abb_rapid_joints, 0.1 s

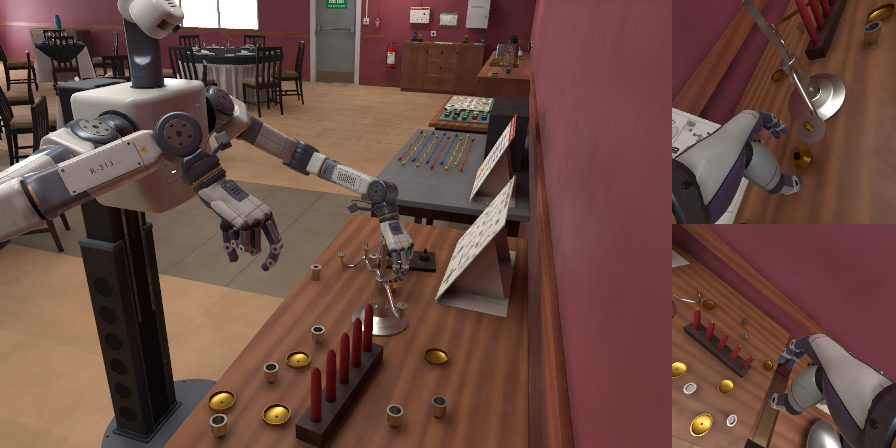R joints 65 79 -46 127 72 -81 45, 470 -330 375, 0 0 -100, 100 1 0, 47, tips 15 16 125, 24 78 125, 6 78 126, -10 41 66, -21 39 60. L joints 39 46 -49 81 77 -52 -34, 590 259 71, 0 0 -100, -65 76 0, 69, tips 15 -5 124, 24 -89 125, 6 -89 125, -10 -40 66, -21 -39 60. Torso joints 721. Base. Camera 842 -1004 769, -29 87 -40, 95 32 2
T_ROB_R: MoveAbsJ [64.8,79.5,-46.4,127.4,71.6,-81.3,44.8], vmax, fine, tool0;
T_ROB_R: g_MoveTo 47.0;
T_ROB_R: Set_thumb [15.0,15.8,124.5];
T_ROB_R: Set_index [23.6,77.6,125.3];
T_ROB_R: Set_middle [6.0,78.0,125.6];
T_ROB_R: Set_ring [-9.6,40.6,66.3];
T_ROB_R: Set_little [-21.0,38.6,60.0];
T_ROB_L: MoveAbsJ [39.0,46.1,-48.9,80.5,77.2,-52.0,-33.5], vmax, fine, tool0;
T_ROB_L: g_MoveTo 69.4;
T_ROB_L: Set_thumb [15.0,-4.8,124.3];
T_ROB_L: Set_index [24.0,-89.1,125.5];
T_ROB_L: Set_middle [5.8,-89.5,125.1];
T_ROB_L: Set_ring [-9.8,-40.1,66.2];
T_ROB_L: Set_little [-21.4,-38.6,59.6];
Set_torso [720.8];
Set_base [0.0,0.0,0.0];

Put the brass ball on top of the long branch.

T_ROB_R: MoveAbsJ [64.8,79.5,-46.4,127.4,71.6,-81.2,44.7], vmax, fine, tool0;
T_ROB_R: g_MoveTo 47.2;
T_ROB_R: Set_thumb [15.1,15.9,124.5];
T_ROB_R: Set_middle [5.9,77.9,125.5];
T_ROB_R: Set_ring [-9.6,40.7,66.5];
T_ROB_R: Set_little [-21.2,39.1,59.5];
T_ROB_L: MoveAbsJ [38.2,44.6,-49.2,78.1,77.4,-50.7,-35.9], vmax, fine, tool0;
T_ROB_L: g_MoveTo 69.3;
T_ROB_L: Set_thumb [15.0,-4.1,125.0];
T_ROB_L: Set_index [24.0,-88.9,125.5];
T_ROB_L: Set_middle [5.9,-89.3,125.1];
T_ROB_L: Set_ring [-9.9,-40.1,66.0];
T_ROB_L: Set_little [-21.0,-38.6,59.3];
Set_base [0.0,-0.1,0.0];
